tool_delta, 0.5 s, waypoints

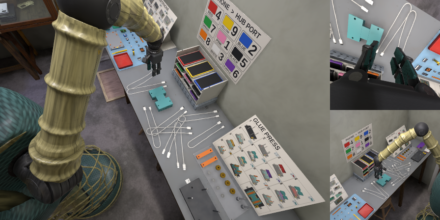R 6 746 677, 2 100 1, -55 0 84, 44. Base. Camera 943, 9 87 48, 100 -10 0

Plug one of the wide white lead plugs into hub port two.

R437514647500497524481 B500500500
